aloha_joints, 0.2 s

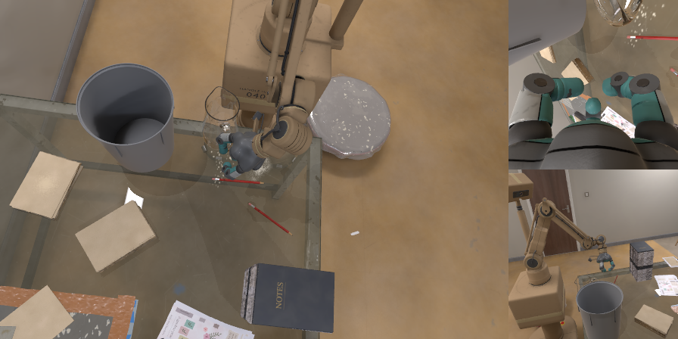R joints 1 27 140 -36 90 -56, 514 -133 227, 0 -59 -81, 57 66 -48, 28, tips 0 -24 110, 21 12 110, -21 12 110. Torso joints 91. Camera 844 -151 1057, -34 10 -93, -8 99 14
[0.011, 0.475, 2.440, -0.626, 1.562, -0.969, 0.21, 0.000, -0.024, 0.110, 0.021, 0.012, 0.110, -0.021, 0.012, 0.110, 0.091]

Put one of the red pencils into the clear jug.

[-0.048, 0.602, 2.515, -0.616, 1.689, -1.149, 0.21, 0.000, -0.024, 0.110, 0.021, 0.013, 0.110, -0.021, 0.012, 0.110, 0.091]
